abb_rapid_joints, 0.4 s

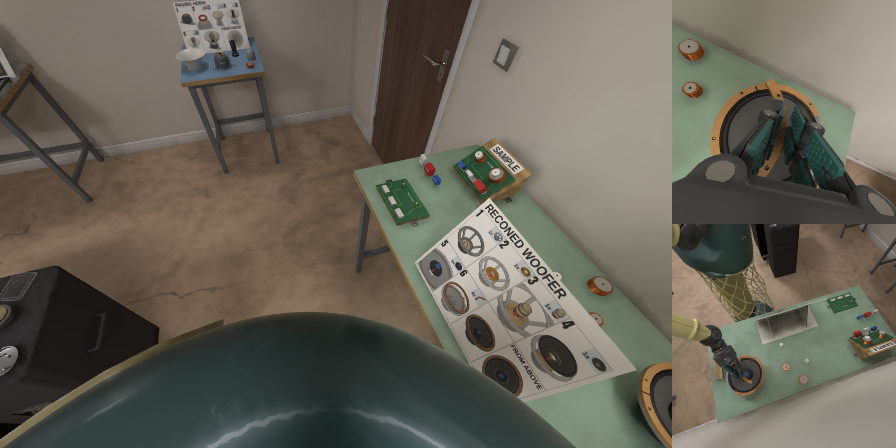R joints 156 48 -27 131 15 37 139, 539 -599 190, 53 -33 -78, -52 -85 0, 13. Torso joints 816. Base. Camera 113 38 806, 51 32 -80, 53 -85 0
MoveAbsJ [156.2,48.3,-27.5,131.3,14.6,37.1,139.0], vmax, fine, tool0;
g_MoveTo 12.9;
Set_torso [816.4];
Set_base [0.0,0.0,0.0];

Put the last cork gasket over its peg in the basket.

MoveAbsJ [156.1,51.0,-31.7,130.2,18.0,42.2,143.8], vmax, fine, tool0;
g_MoveTo 7.0;
